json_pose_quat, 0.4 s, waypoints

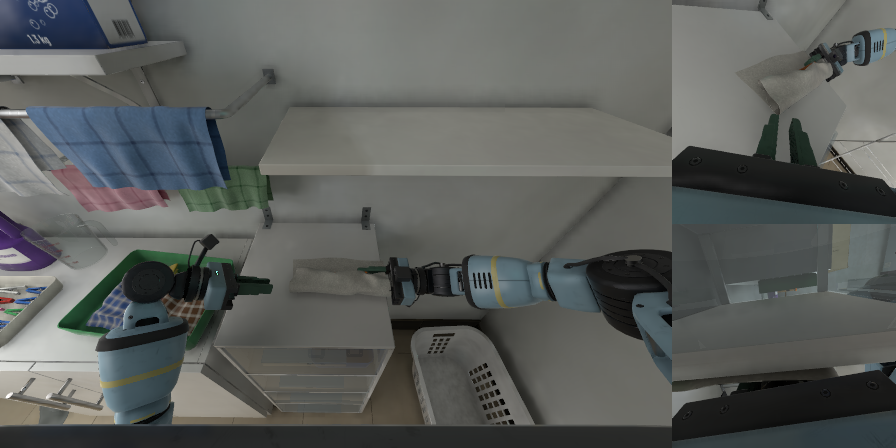R 476 -67 901, 3 100 0, -99 3 -10, 39. L 433 163 942, 29 -80 -53, -79 -51 34, 16. Base. Head 0 43. Camera 153 0 1397, 73 0 -68, 0 -100 0
{"right": {"position": [0.476, -0.067, 0.901], "rotation": [0.531, -0.519, 0.480, 0.467], "gripper": 0.039}, "left": {"position": [0.433, 0.163, 0.942], "rotation": [0.353, 0.804, -0.347, 0.330], "gripper": 0.016}, "base": [0.000, 0.000, 0.000], "head": [0.001, 0.749]}

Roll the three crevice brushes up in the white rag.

{"right": {"position": [0.479, -0.068, 0.906], "rotation": [0.455, -0.441, 0.552, 0.541], "gripper": 0.029}, "left": {"position": [0.433, 0.163, 0.941]}, "head": [-0.002, 0.748]}
